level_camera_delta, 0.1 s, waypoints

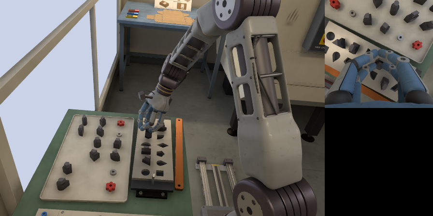R -2 611 770, -33 92 -19, -50 0 87, 0, tips 19 -8 146, 18 5 146, -18 14 146, -18 -14 146. Base. Camera 1518, 6 56 83, 100 -10 0

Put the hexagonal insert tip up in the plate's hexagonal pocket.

R499502500500500500500t500503499i500496498m500496498r500504499
